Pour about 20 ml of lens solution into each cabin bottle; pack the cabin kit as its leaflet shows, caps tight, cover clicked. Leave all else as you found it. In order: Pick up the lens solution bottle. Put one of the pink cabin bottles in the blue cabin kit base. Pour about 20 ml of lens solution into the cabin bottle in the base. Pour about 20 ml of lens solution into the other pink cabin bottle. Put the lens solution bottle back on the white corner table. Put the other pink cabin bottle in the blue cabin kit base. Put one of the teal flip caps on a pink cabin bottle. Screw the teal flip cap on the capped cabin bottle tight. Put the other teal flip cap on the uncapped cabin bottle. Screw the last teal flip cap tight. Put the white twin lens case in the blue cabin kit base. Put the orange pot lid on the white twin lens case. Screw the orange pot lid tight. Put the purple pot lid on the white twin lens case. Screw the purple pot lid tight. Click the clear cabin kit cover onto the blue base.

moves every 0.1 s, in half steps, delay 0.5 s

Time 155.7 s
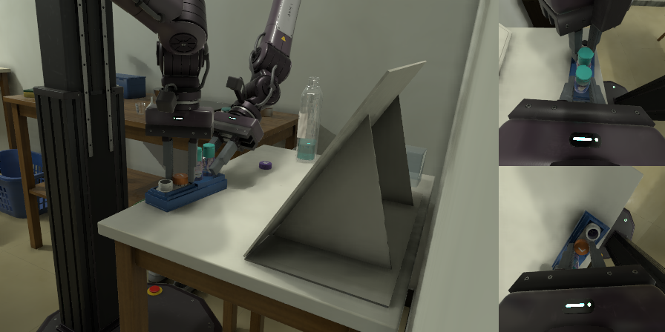C518 R469563415500600500401500516029e422463362 L479562428453561437420500560026e523455513

R500500500498584499500
R500500500500568500500
R500500500500550500500
R501500498498536499500e491504507
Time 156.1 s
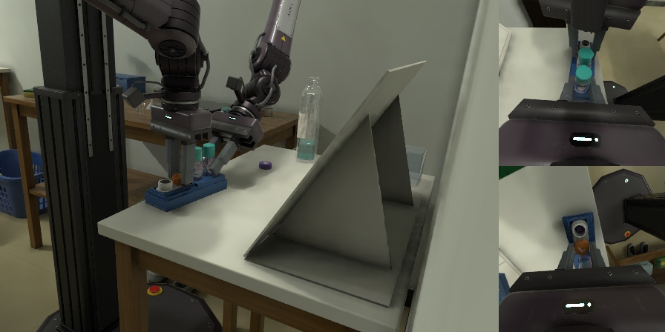C518 R469563415500600501440499580029e412467367 L479562428453561437420500560026e523455513

R501500498499524497500
R501500496499516497500
R501500496500510500500 L494500504502500501500
hold
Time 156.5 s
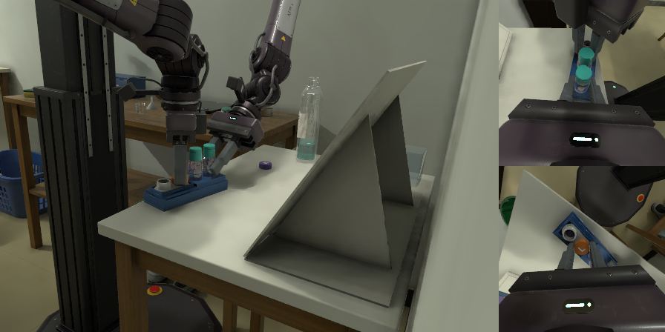C518 R469563415499600501485499599029e407470372 L479562428453561437420500560026e523455513

hold
R501500496499502497510 L494500506502500501516
hold
hold
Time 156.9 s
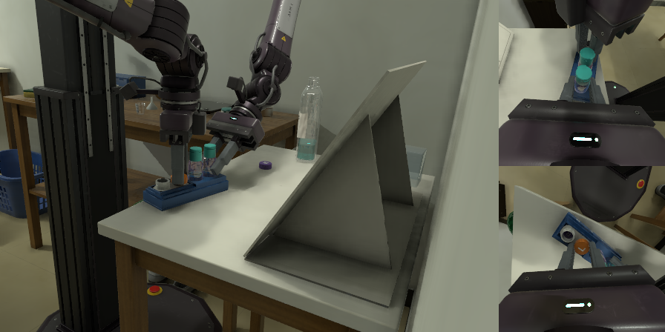C518 R469563416500600501500499600028e405470373 L480562428453561436420500560026e523455513

hold
hold
hold
R499496502 L500496500
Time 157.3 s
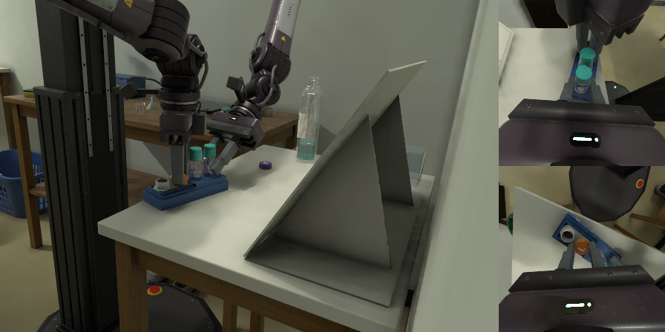C518 R469563416500600501500499600028e404471373 L480562428454562436419501559026e523455513

R497478501500498500500 L507486511
R497460503501490498500 L517476525
R495460502506464494500 L529466540507498498500
R491470501510438489540 L537462551517496493509
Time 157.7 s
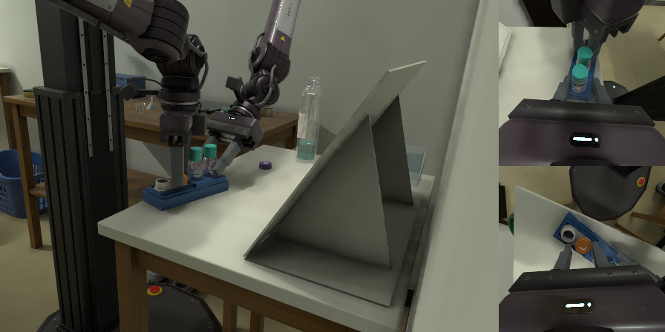C518 R469563415500600501501499600038e404470373 L479562428453562437419500559042e523455513

R487480495512428485540 L548470563534490486500
R484486492513426481540 L555482574549484481500
R485492488510426478536 L561486580557482477500
R486496485508428477500 L564488584557480475500
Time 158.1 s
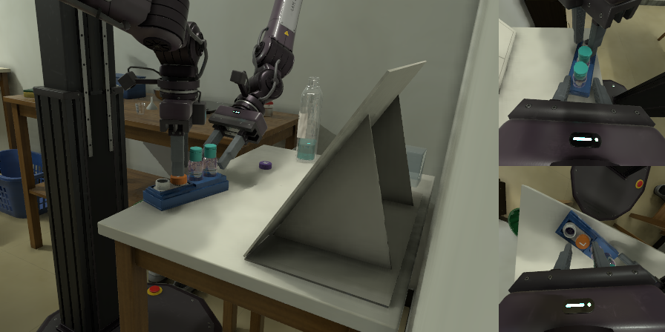C518 R469556415502600503489497599038e403469371 L483557433454564438419499559042e527450518

R487500483507428475500 L566486584554476472500
R489502483503428472500 L563490581552476472500
R489502483502430469500 L547514561545480473500
R489502482500430468500 L530540536533484478500
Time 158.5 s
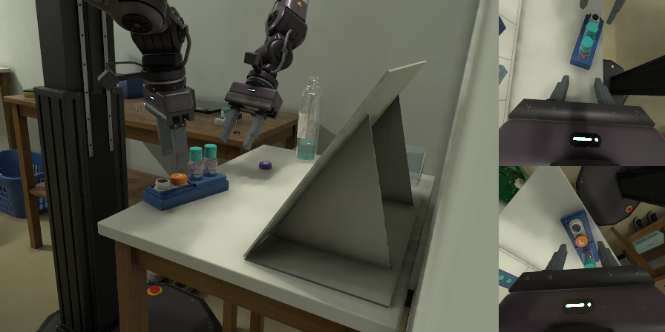C518 R467553414510599513442495581065e401462361 L494553447467583455414493550051e531440526

R490504480499430466500 L513546517520492486500
R491504482498432463500 L502536505508498494500
R491504484497434461500 L497518503
R488504485495434460500
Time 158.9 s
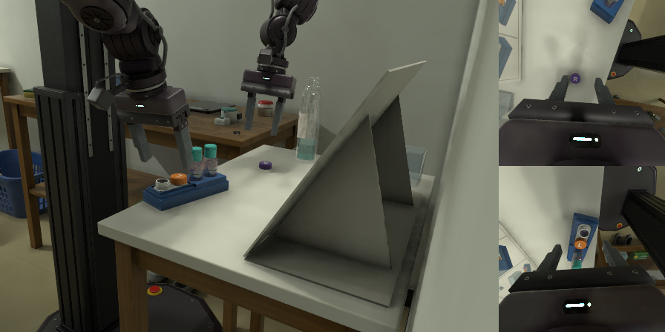C518 R464553410519595525408508538080e397453352 L508551464491599488405495532051e535432527

R489504483494436458500 L499500502
R491504482492438455500 L499500502
R489504483490440454500
R489504483489440452500
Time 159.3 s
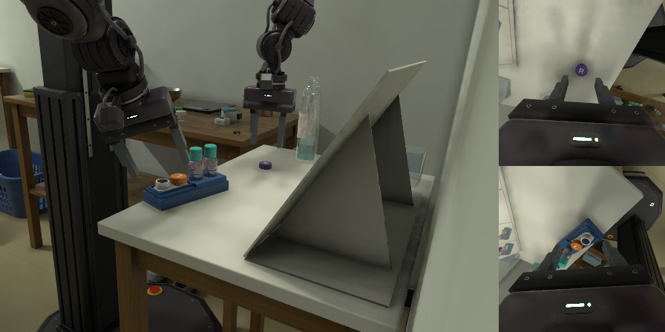C518 R462554406528588538409537481080e393445347 L511559468500600500403500526051e534438518

R491504484488442449500
R488506485486446449500
R486506487484448448500
R488504485483448445500e514502496
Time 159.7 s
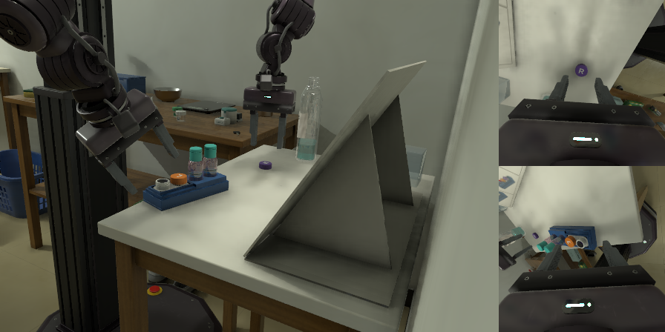C518 R460556402536580548445560442080e392442346 L511559468500600500403500526051e534438518

R488506485484450444500
R488506485482452443500
R488508487480456440500
R489508490480458440500
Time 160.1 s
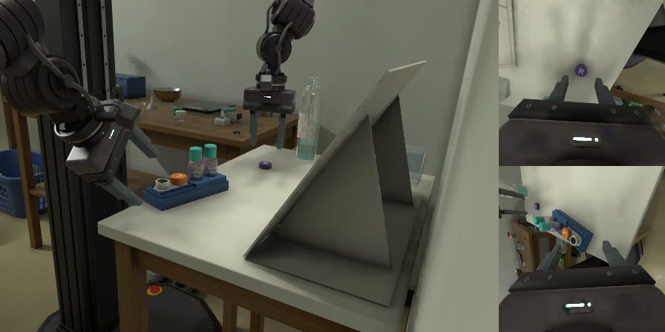C518 R458557398542571556493564424080e392441345 L511559468500600500403500526051e534438518

R489510496479460440500
R496512501480464442500
R502514511488478462500
R509514516493490483500
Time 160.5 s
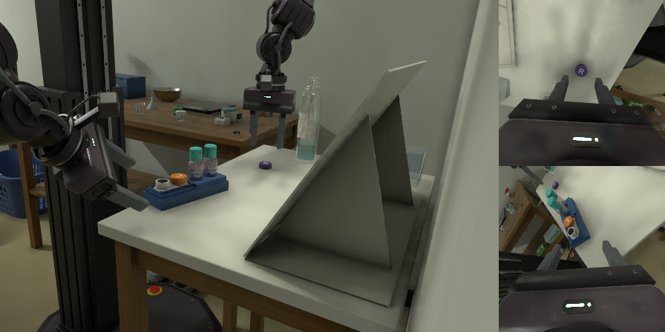C518 R455558395548560564548544424080e395442345 L511559468500600500403500526051e534438519

R508508513
R506504508499500497500
hold
hold
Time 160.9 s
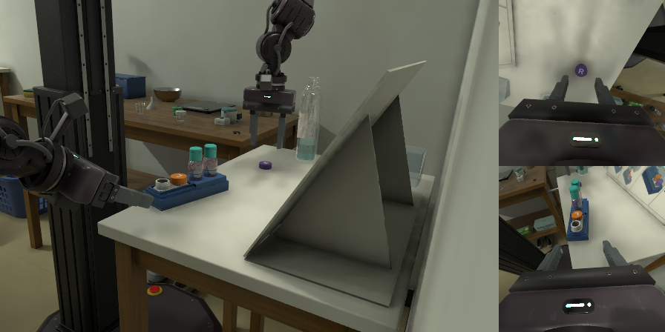C518 R454561394552547571579503439080e399449349 L511559468500600500403500526051e534438519

hold
hold
hold
R499498502
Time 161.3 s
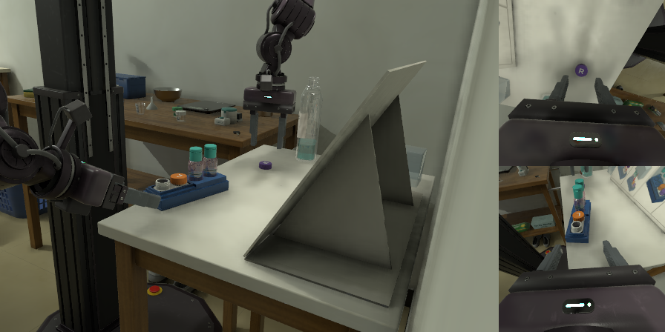C518 R455563396553547571581500441080e400451350 L511559468500600500403500526051e534438519

R499498504500502500496 L499502502500500500494
R496502511500508500500 L500514500
R493506521499514502500 L500528500
R496508530499516502500 L501538503
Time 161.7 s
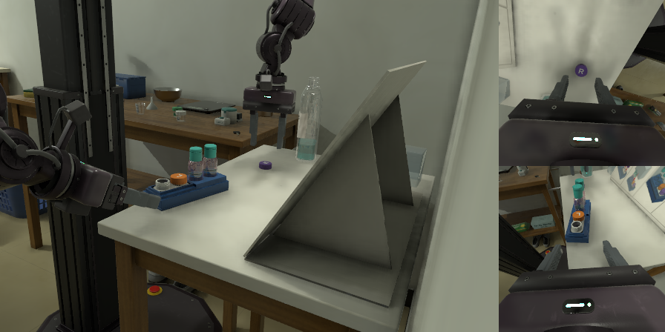C518 R455563396553547571580500441080e400451350 L511559468500600500403500526051e534438518

R505512535500516500500 L501538503498498499500
R515518535500510500500 L499534502
R523520531 L500526500500500500460
R523516525 L499514502500500500460
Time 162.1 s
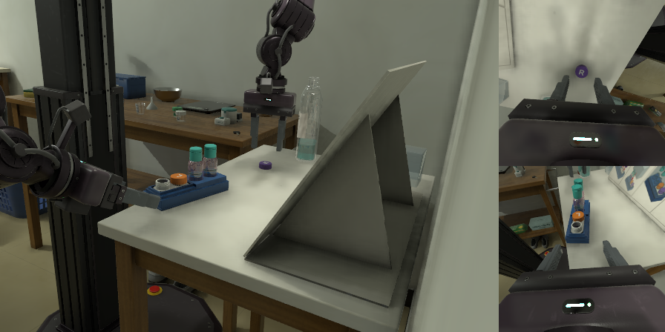C518 R455563397555547569578500437080e399452351 L511562468500600501403500526045e534439518

R517512519 L500504500498500499469
R509506511
L499502502501500498500
hold
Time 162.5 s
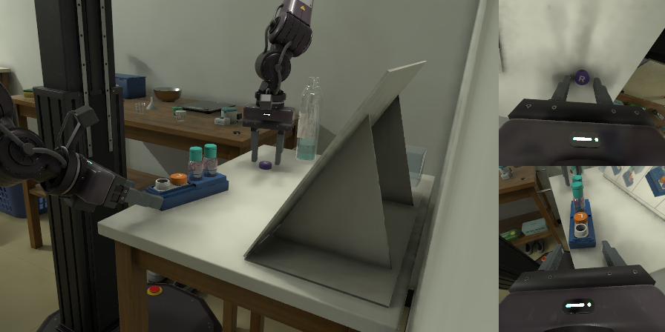C518 R457567404561547564572501430076e396456355 L511570468500600500403500525038e532443515

R497498501500500500460
R499498502500500500460
R499498502498500499460
hold
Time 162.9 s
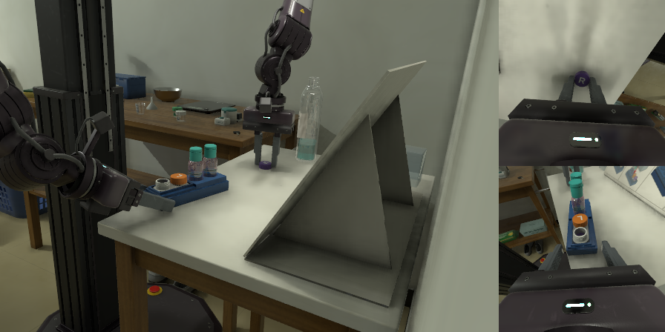C518 R461569408561547564572501430076e399459358 L511571468500600500403500526028e532444514

R498500499500500500460
R499500502500500500460
R499500502500500500490
R500500500500500500490
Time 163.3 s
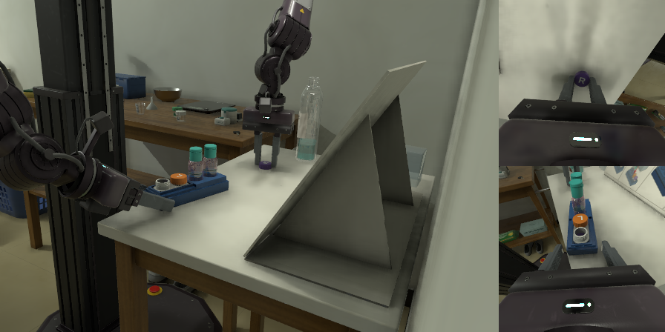C518 R460569408561547563572500430069e399459358 L511571468500600500403500526028e532444514

R500500500500500500490
hold
hold
hold
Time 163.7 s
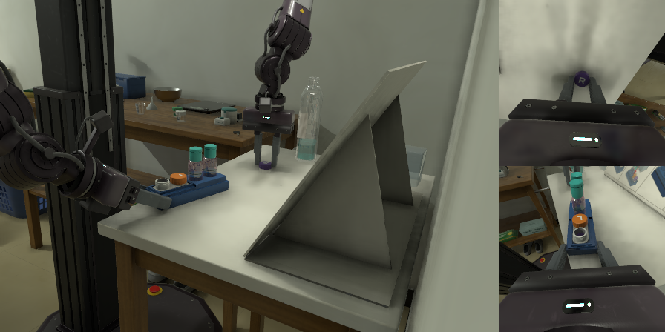C518 R460569408561548563572500430057e399459358 L511571468500600500403500526028e532444514

hold
hold
Le506492483
Le514484467
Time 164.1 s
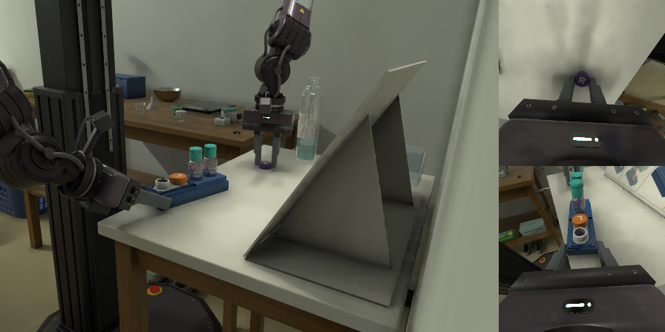C518 R460569408561548563572500431057e399459358 L511571468500600500403500526028e532444514

L499502502500500500500e516480459
Le513480456
Le512480453
Le509480450
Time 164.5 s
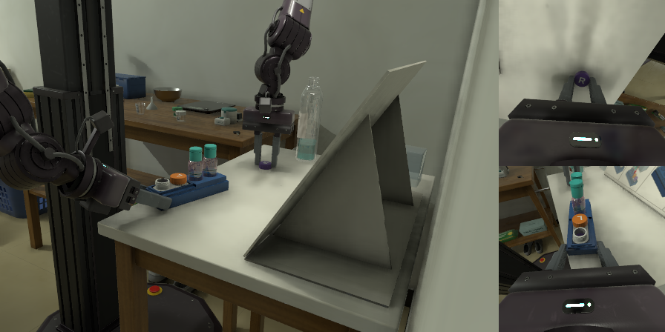C518 R460569408561548563572500431057e399459358 L511571468500600500403500526028e532443513

L499492502e509476461
L499472502e513472488
L501454492500484500500e514470509
L507448473500454500500
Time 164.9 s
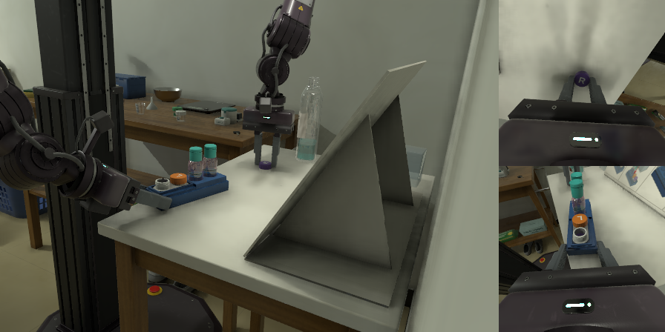C518 R460569408561547563572500431057e399459358 L511571468500600500403500526028e535440506

L508458448500426500500
L500478428500408500500
L492490415500402500500
L484494412500398500500
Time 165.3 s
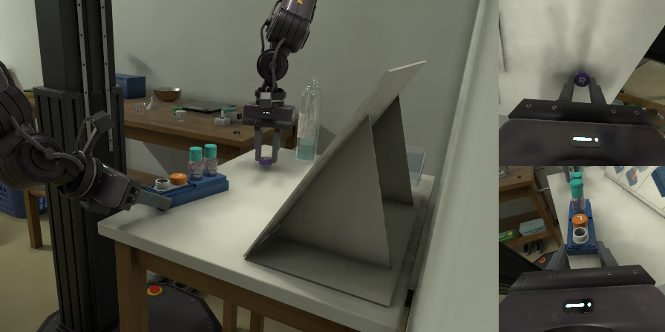C518 R461569408561547563572500431057e399459358 L511567467500600500403500524028e537435499

L476496416500398500500
L469496419501398498500e467546455
L462494419501398498500
L459494422498398499500
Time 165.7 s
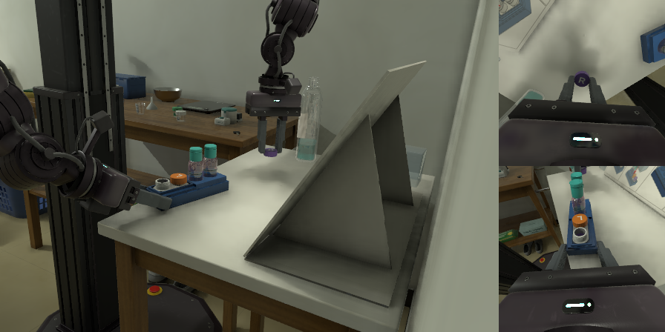C518 R461569407561547563572500431057e399459358 L512559454500600500406500465028e537434501

L454494425498398499500
L449494427500398500500
L443492432500398500500
L439492437500398500500
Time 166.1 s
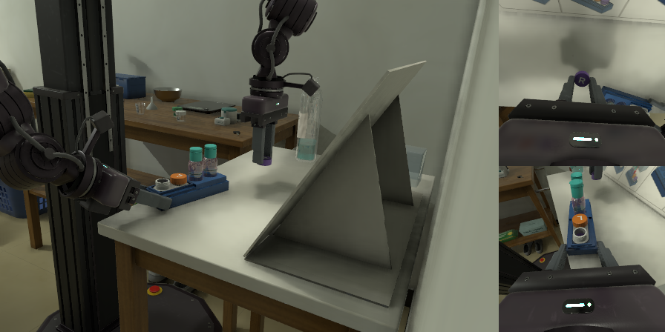C518 R461569407561547563572500431057e399459358 L505558432500600500468500405028e528448491

L436494442498398499500
L432496447499398497500
L430498457501404498500
L433500466500414500500e438520477
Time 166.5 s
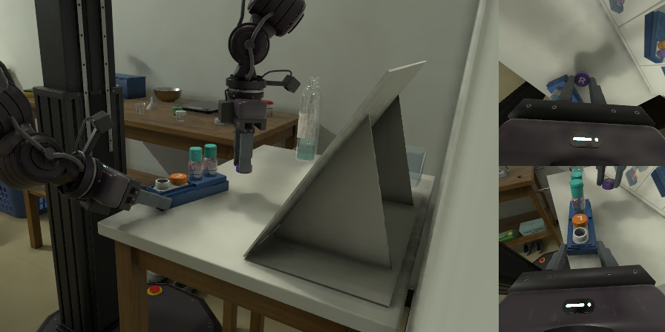C518 R461569407561547563572500431057e399459358 L495557418500600500536500407028e519456484

L445502477498432499500e454514486
L463502489498456499500e471506492
L480500495498476499500e490500492
L492498499497490501500e501496490
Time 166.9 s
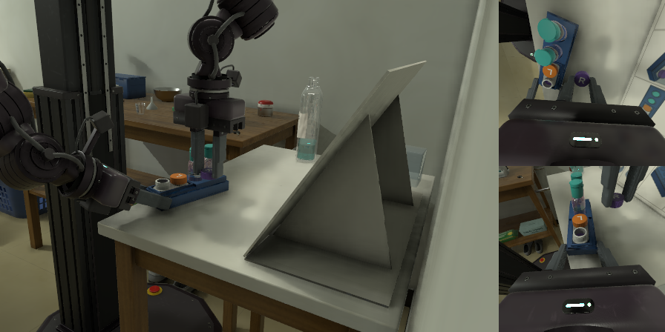C518 R461569407561547563572500431057e399459358 L480556405500600500591500460028e504464476

L497498501499496502500e503494492
hold
hold
hold
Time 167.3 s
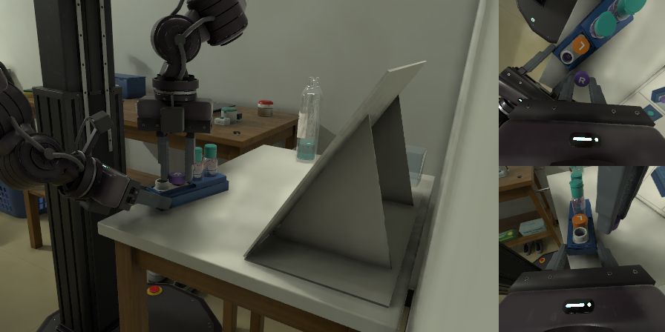C518 R461569407561547563572500430057e399459358 L470557400501600500600499505028e493467472

hold
hold
hold
hold
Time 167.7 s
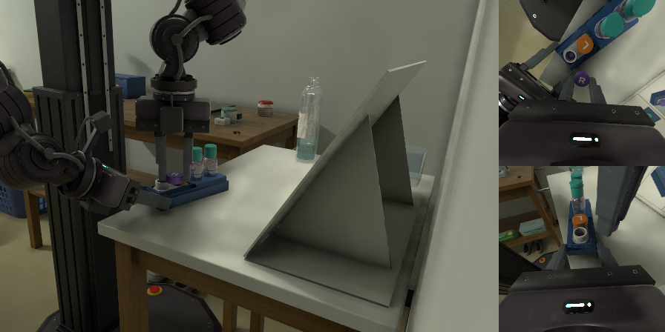C518 R461569407561547563572500430057e399459358 L469557400500600500600500507028e493467471

hold
hold
hold
hold
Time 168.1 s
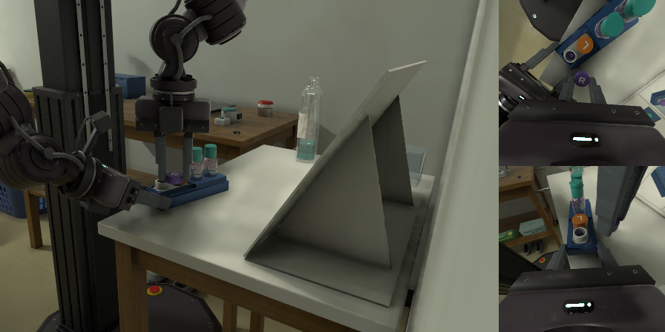C518 R461569407561547563572500430057e399459358 L469557400500600500600500507028e493467471

L490498518
L476496534
L469494542
L467496539
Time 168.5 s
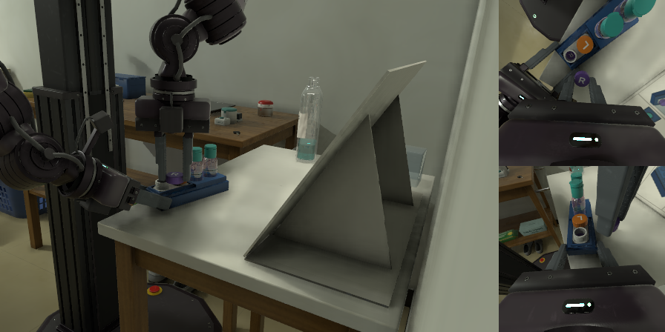C518 R461569407561547563572500430057e399459358 L469557400500600500600500507028e493467471

L480508527
L492520512
L499514502
hold
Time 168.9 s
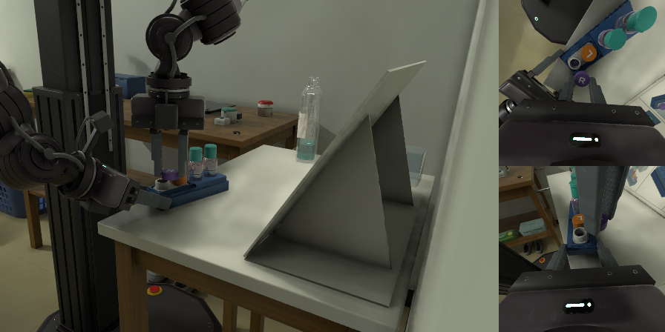C518 R461569407561547563572500431057e399459358 L465556405500600500600500507028e493469477

hold
hold
L499502504
L499506504501500498500
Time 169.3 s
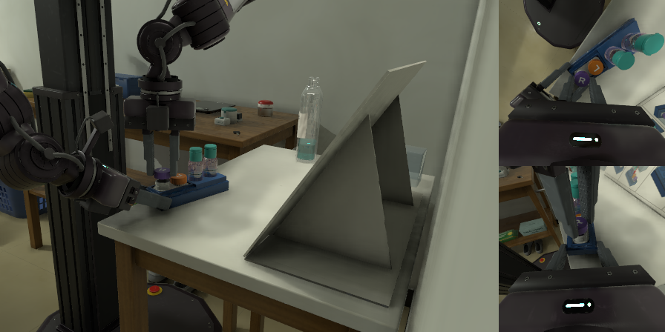C518 R461569407561547563572500430057e399459358 L462559409500600500600500507028e493470479

L499506502
L499508502
L499508502
L499506502
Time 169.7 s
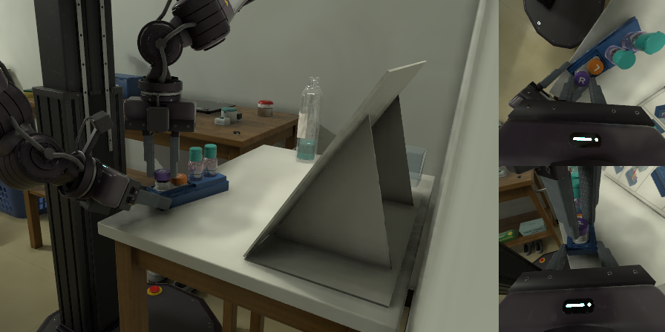C518 R461569407561547563572500430057e399459358 L463559409500600500600500507028e493470479

L499504502
hold
hold
hold
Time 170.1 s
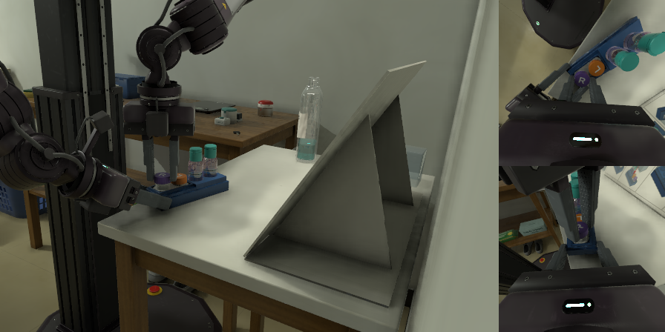C518 R461569407561547563572500430057e399459358 L462561409501600500600499507028e492470478

L501502503
L501504503500504500500
L499502504500524500500
L497504503500550500500
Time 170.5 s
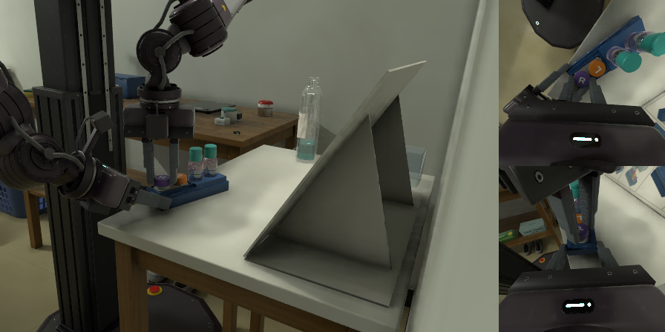C518 R461569407561547563572500430057e399459358 L462562409501600500600499507028e492470478

L497504503500578500500
L497502503500598500500e526470460
L497504503500606500500
L499504504500606500500
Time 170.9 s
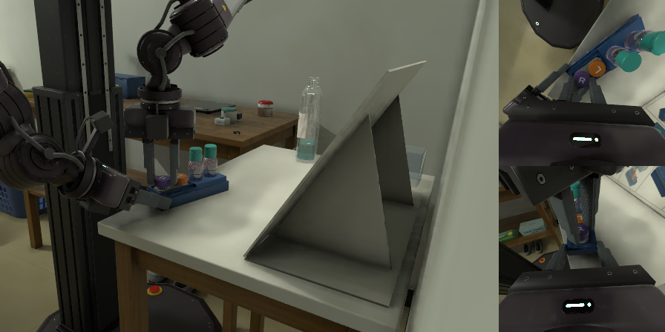C518 R460569407561547563572500430057e399459358 L462562409501600500600499499028e493470477

L498504506500606500500
L500504506501604498500
L501504504501588498500
L501504504500564500510
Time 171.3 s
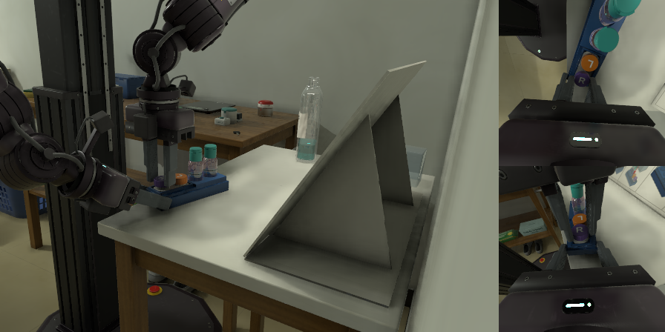C518 R460569407561547563572500430057e399459358 L462562409500600500583500444028e497466472

L501504503500536500509
hold
R499500504
L501502503
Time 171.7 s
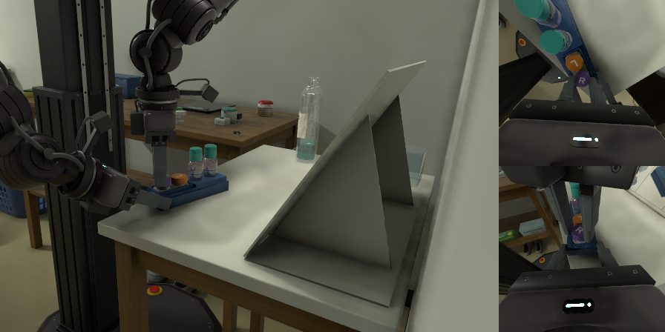C518 R460569407561547563572500430057e399459358 L461562409500600500512500401028e501458463

hold
L499498504500496500500
L497498501500476500500
L499498502498450499500e495510509
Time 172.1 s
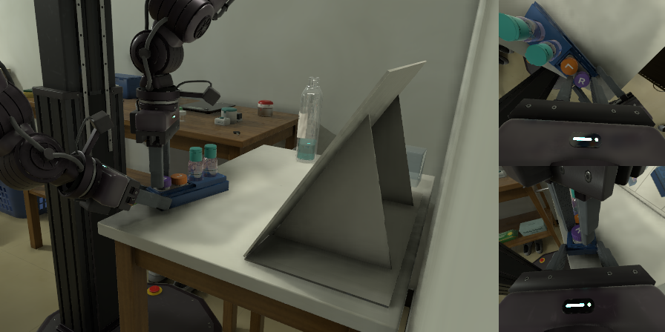C518 R460569407561547563572500430057e399459358 L462563409500600500497500400037e501456462

L502498501498424499500
L500498500500404500500
L500498500500396500500
L502498501498394499500
